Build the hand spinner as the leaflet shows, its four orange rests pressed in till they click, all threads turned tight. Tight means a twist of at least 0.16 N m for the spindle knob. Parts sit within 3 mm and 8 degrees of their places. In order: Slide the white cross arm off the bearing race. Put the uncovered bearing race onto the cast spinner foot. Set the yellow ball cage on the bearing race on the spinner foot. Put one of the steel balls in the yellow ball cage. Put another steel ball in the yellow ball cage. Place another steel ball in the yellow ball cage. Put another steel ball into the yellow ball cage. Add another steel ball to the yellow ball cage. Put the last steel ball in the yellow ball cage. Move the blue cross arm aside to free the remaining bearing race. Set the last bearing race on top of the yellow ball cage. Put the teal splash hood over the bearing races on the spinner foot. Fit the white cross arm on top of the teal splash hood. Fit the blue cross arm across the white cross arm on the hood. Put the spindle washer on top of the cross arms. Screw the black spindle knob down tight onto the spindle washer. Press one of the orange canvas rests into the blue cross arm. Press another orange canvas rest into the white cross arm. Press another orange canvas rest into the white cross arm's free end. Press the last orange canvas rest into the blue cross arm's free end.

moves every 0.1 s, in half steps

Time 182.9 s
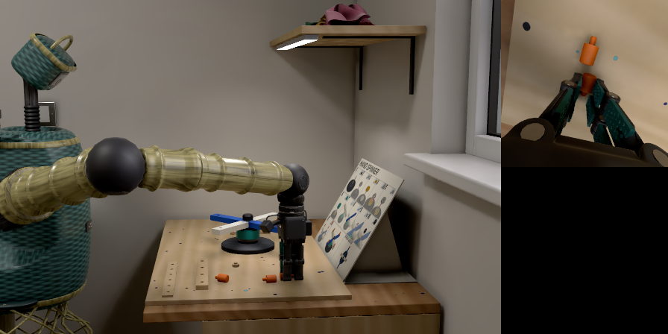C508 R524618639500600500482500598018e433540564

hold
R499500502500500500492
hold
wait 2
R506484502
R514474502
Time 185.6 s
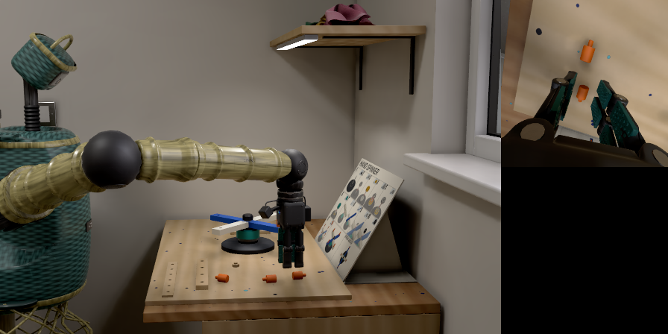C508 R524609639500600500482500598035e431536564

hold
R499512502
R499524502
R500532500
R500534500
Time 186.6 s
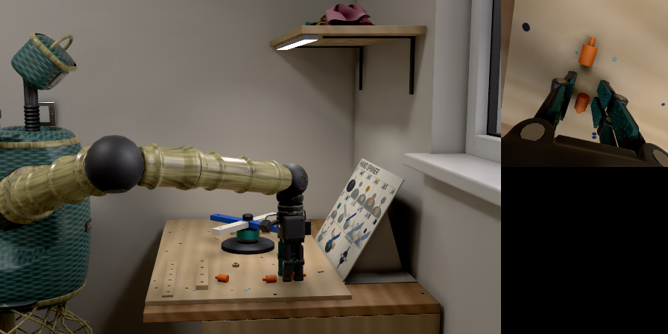C508 R524618639500600500482500598035e432539564

hold
hold
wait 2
R499500502500500500492
Re501508498
hold
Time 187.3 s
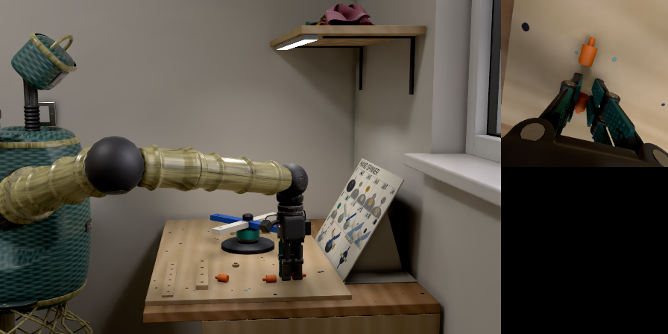C508 R524618639500600500481500598018e432539564

hold
R500478500
R500454500
R499424504e492472504
R498408508500496500500e494468506
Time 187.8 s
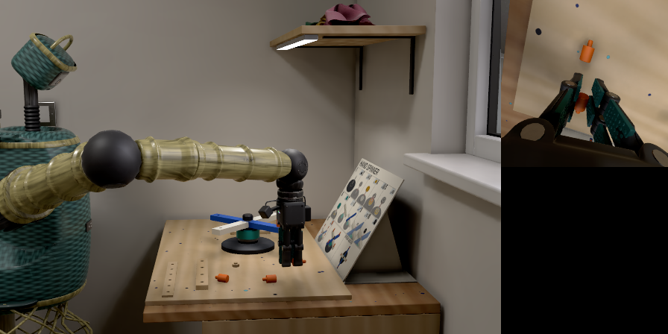C508 R524606639500600500481500598018e431536564

R498402520499486502500e500464515
R495406536499476504500e511466526
R493428563496458507500e528468544
R489452589495440509500e541472557
R488474603493430510500e552478569
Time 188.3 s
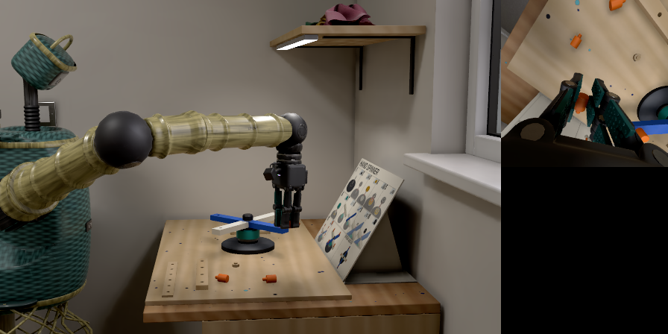C508 R522587655495600497446500584018e436527573

R487486609491426510500e554484574
R487494609489424509500e556484583
R487496609486424510500e555482591
R485496607477426512500e556478603
R487494603470428509500e552474615
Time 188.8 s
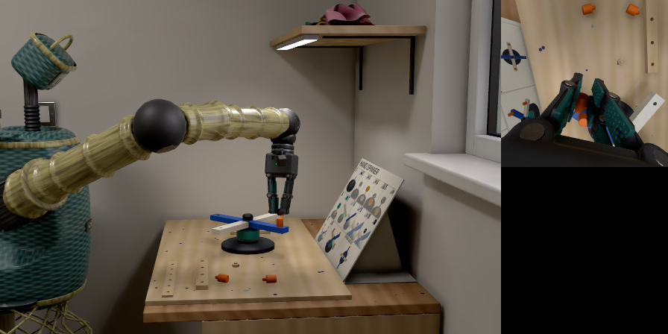C508 R519586683493597477404500529018e451522597

R488492597464432508500e543468623
R490492593457436503500e535464628
R491492587453438498500e524460631
R493494584448440492500e514456630
R492492579446444485500e502456626
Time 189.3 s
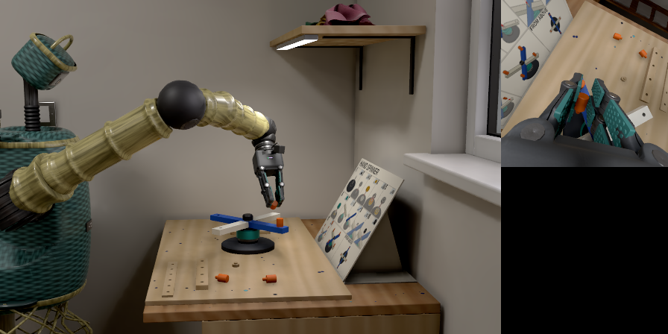C508 R517584705514582444403500476018e459513631

R492492577446446479500e493454622
R495494576448448471500e484456617
R495492576451448468500e478458610
R495490576455448463500e471460604
R493492575458448460500
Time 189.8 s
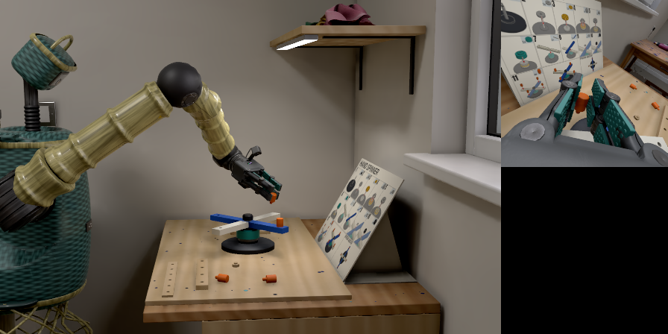C508 R515581728567535434429500429018e455501662

R491494575465448458500e446446617
R494500567471454459500e446456613
R495520549480466469500e473492586
R499546529490478480500e501522557
R502546513497488491500e511526533
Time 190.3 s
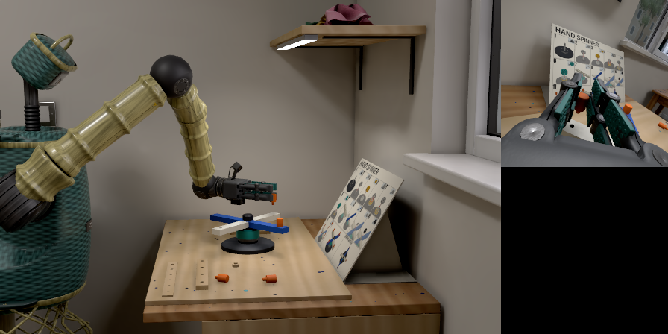C508 R514587741590500456456500410018e446496687

R498532506499496497500e510520516
R498514499
hold
hold
hold
R495504503
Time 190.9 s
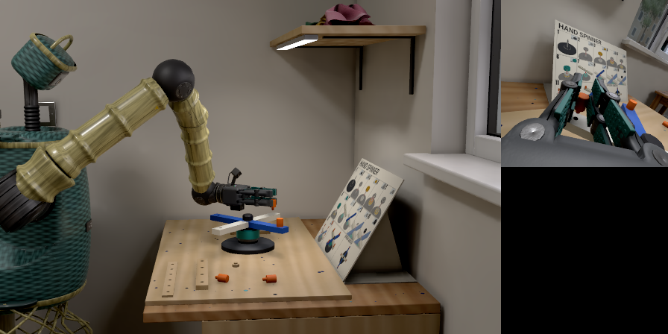C508 R514590741590500456456500410018e448499690

R492508506499500497500
R494510506
R499510502
R506510495
R508510494499500502500
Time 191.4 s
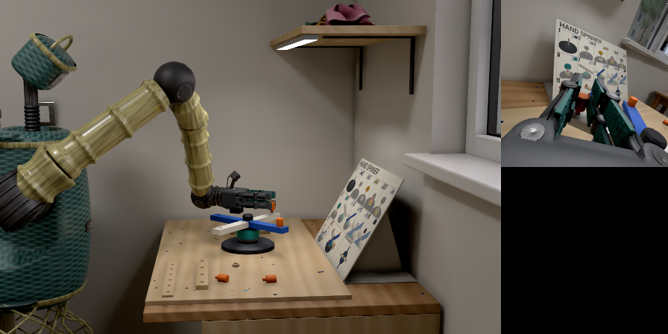C508 R514592742590499456456500410018e448500692

R505512497496500505500
R502512501494500506500
R501512503492500506500
R503512503492500506500e505508504
R501514503494500506500
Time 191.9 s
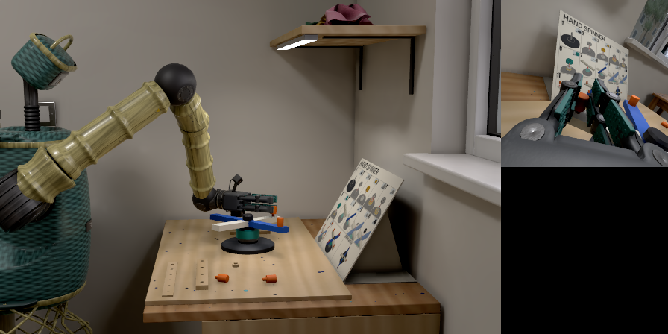C508 R515596742590500456456492410018e449502693

R502516501496500505500
R500518500
R499520502499500502500
R499522502
R499520502499500504500
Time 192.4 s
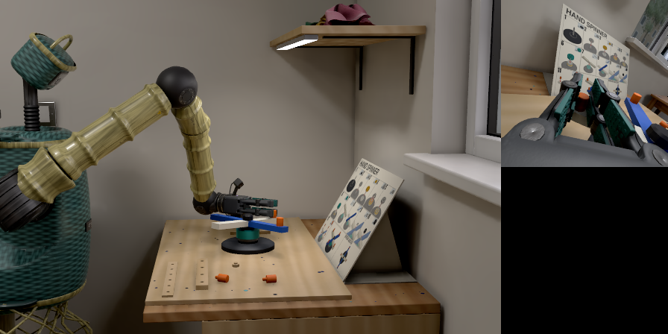C508 R515598742590501456456490411018e449504695

R501518503
R502518501
hold
hold
R499506502504498501500e506504489
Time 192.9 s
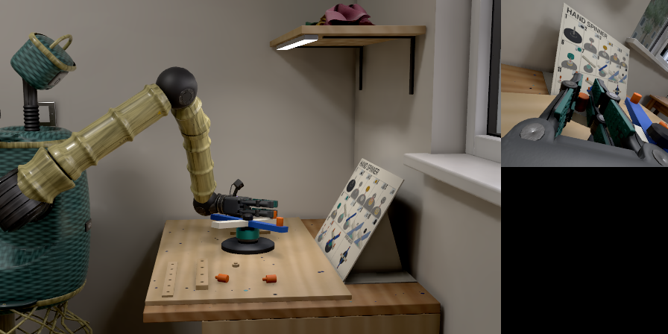C508 R515599742590500455456488411018e449504696

R499496502506498500500e504498487
R498490499509500497500e502494488
R496488499511500493500e501494490
R496488499511500493500
R497488497509500492516
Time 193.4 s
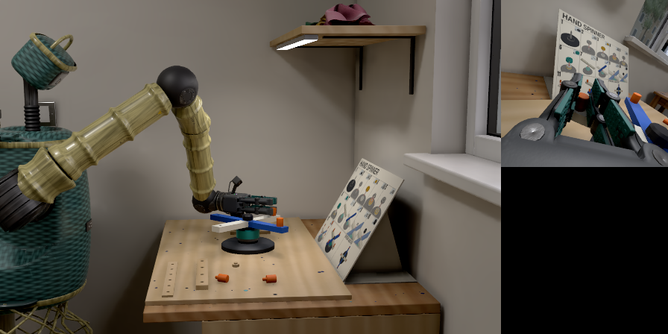C508 R514597742590500456456496410018e450503693

R499492497
hold
hold
hold
hold
R500478500
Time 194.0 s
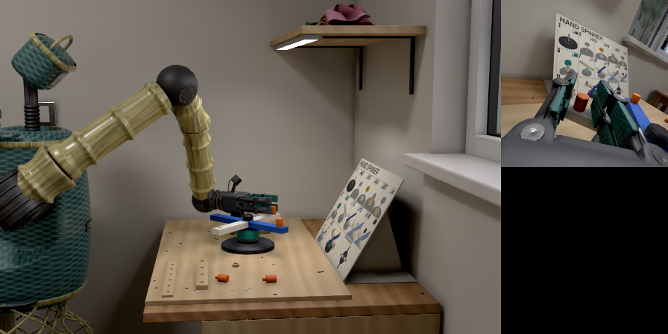C508 R514595741590499456456499410034e449502692

R499456496502500501500e484470476
R500438481506496508500e481450440
R501436463510494520500e475434406
R504458434516490536500e453414389
R504488413519484548500e431406380
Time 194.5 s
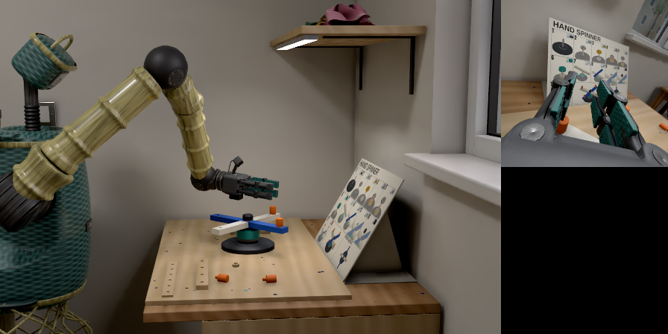C508 R515583736591511459459500409034e442488675

R503506398521482555500e420408374
R501514396521484559500e416420375
R500514399519484560500e418436386
R499514403516484557500e434460383
R501510404514484555500
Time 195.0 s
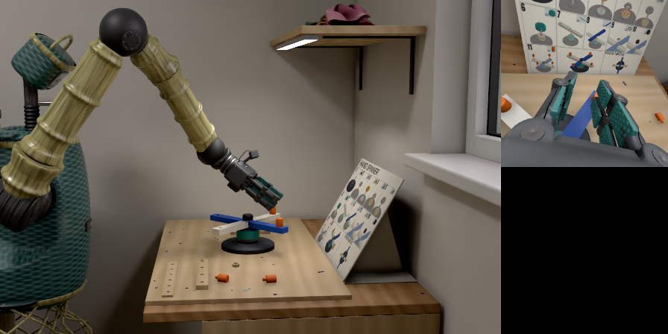C508 R515586706574564480475499403034e422469643

R502512400513482552500e486528338
R503514396510482549500e497550331
R502514394506482546500e503568337
R503514392503482543500e504576353
R503514390503482539500e500576372
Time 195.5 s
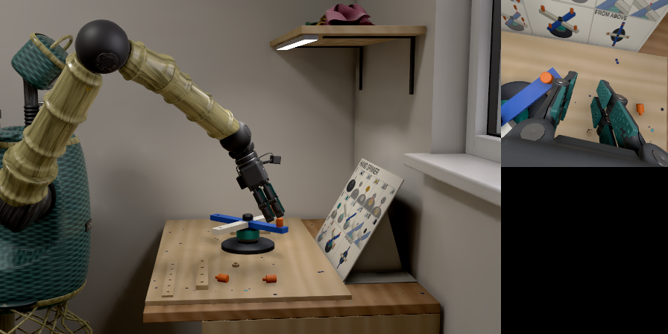C508 R515589678541591497492500400034e420482601

R503514392501482536500e498572394
R501512391498482533500e494566412
R503512392497482530500e494560427
R503512392495482528500e495552442
R503522398494484525500e501546456
